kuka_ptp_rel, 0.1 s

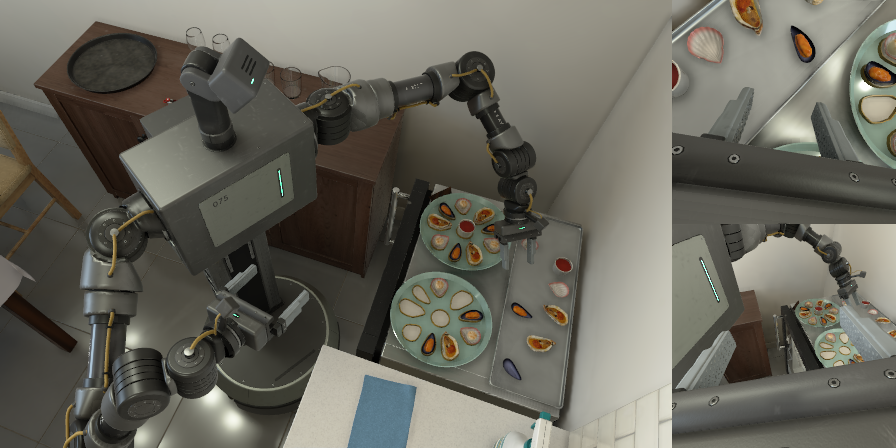R joints 62 37 -20 132 -63 34 -96, 349 -80 421, -28 93 -24, 93 33 17, 110. L joints 89 79 -118 92 -24 7 -101, 531 544 55, 55 -27 -79, -43 -90 0, 62. Torso joints 837. Base. Camera 731 -246 1256, -42 34 -84, 62 78 0

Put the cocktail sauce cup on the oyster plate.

R: PTP_REL {A1 -0.01, A2 0.03, A3 0.06, A4 0.10, A5 0.04, A6 0.01, A7 0.09}
L: PTP_REL {A1 -1.39, A2 -1.40, A3 0.77, A4 -3.89, A5 0.77, A6 -1.27, A7 3.88}
